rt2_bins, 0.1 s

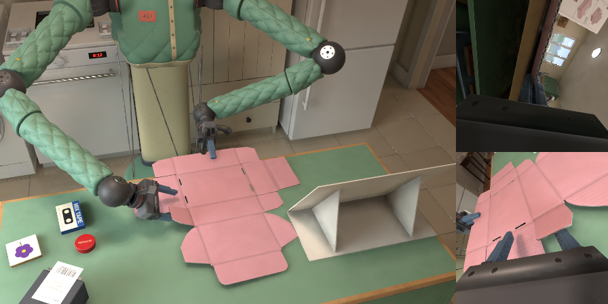R 886 -33 37, -15 80 -58, 96 -3 -29, 80. L 665 126 20, 98 -1 -19, 19 8 98, 3. Base. Camera 1852 -87 1092, -74 17 -66, 20 98 3

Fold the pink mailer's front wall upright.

0 127 129 125 134 113 129 70 128 127 127 134 132 127 255 128 128 128
